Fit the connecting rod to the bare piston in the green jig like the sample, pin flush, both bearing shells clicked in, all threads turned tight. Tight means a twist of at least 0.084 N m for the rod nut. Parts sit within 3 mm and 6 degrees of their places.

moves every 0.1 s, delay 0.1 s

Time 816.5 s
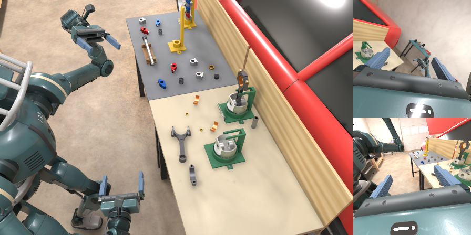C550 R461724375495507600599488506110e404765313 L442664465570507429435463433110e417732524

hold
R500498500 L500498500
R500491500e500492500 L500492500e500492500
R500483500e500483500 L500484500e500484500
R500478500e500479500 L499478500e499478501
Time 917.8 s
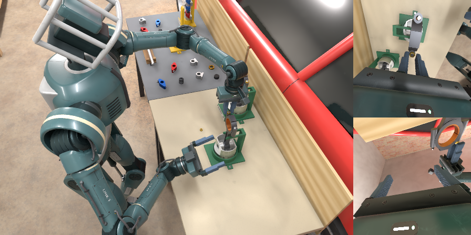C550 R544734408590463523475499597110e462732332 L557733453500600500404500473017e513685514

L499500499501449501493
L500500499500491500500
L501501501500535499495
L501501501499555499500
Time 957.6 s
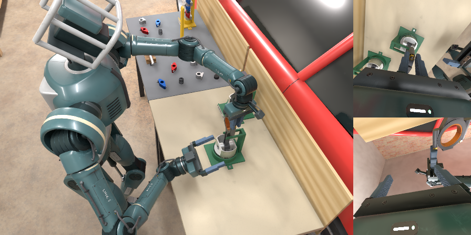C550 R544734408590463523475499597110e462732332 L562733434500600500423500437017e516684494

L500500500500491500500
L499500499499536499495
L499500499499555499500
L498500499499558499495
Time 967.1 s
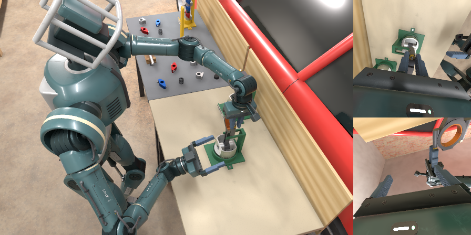C550 R544734408590463523475499597110e462732332 L561733434500600500410500456017e516684494

L502500502501450501493
L501501500501491500500
L499500499500535499495
L498500499499555499500
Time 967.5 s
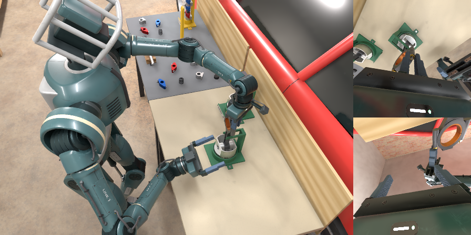C550 R544734408590463523475499597110e462732332 L562733434500600500425500434013e516685494

L498500499499559499495
L498500500499559499504
L498500500499551500510
L500500500500509501505
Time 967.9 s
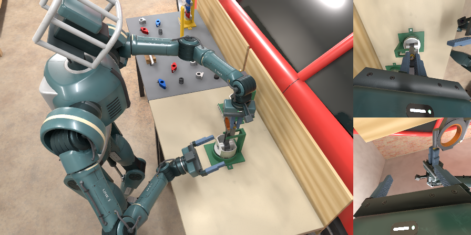C550 R544734408590463523475499597110e462732332 L561733434500600500401500515016e516684495

L501500500501464501500
L502500500501445501500
L502500500500442500500
L502500501500441500500
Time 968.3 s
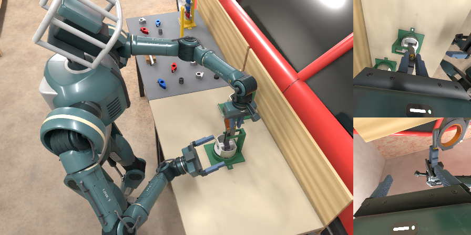C550 R544734408590463523475499597110e462732332 L561733434500600500410500456017e516684494

L501500502501449501493
L500500501501491501500
L499500499500535499495
L499500499499555499500
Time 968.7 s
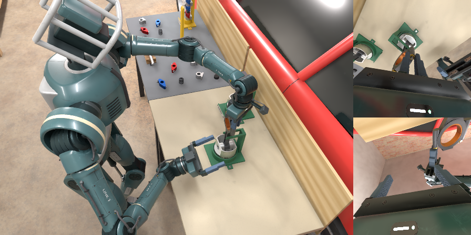C550 R544734408590463523475499597110e462732332 L561733434500600500419500442013e516684494

L499500499499559499495
L498500499499559499504
L498500500499555500510
L499500500500534500503
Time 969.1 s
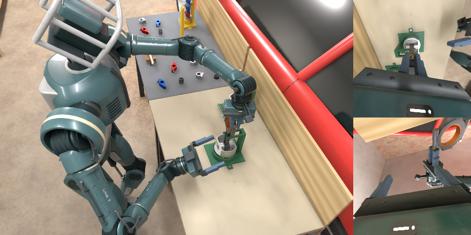C550 R544734408590463523475499597110e462732332 L561733434500600500403500525022e516683495

L500500500500508500500
L500500500500480500500
L501500500500457500500e500504500
L502500500501448501500
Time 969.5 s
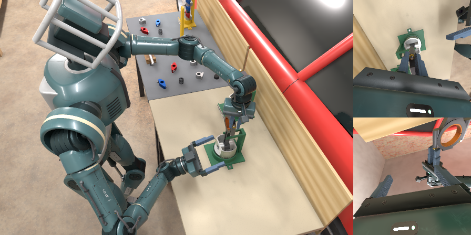C550 R544734408590463523475499597110e462732332 L561733434500600500400500502017e516684495

L502500500501447501500
L502500500501447501500
L501501501500451501493
L500501501500469500500
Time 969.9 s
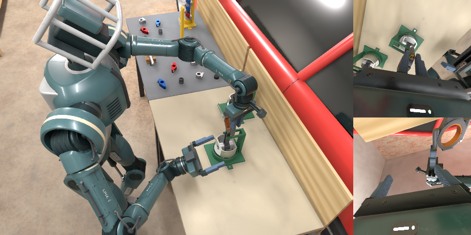C550 R544734408590463523475499597110e462732332 L562733434499600500428499431015e516685494

L500500501500489500500
hold
L500500501500500500495
hold
hold
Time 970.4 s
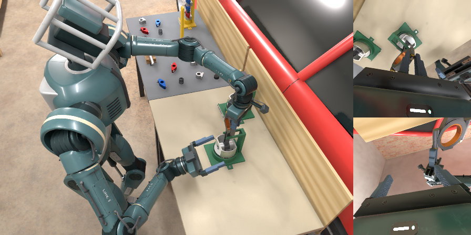C550 R544734408590463523475499597110e462732332 L562733434500600499435499424014e516685494

L500500500500525500500
L499500499500546499500
L499500499500533499500
L500500500500511500500
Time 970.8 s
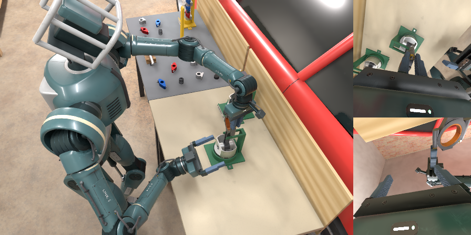C550 R544734408590463523475499597110e462732332 L561733434500600500409500458014e516684494

hold
hold
L499500499499525500500
L498500499499545499500
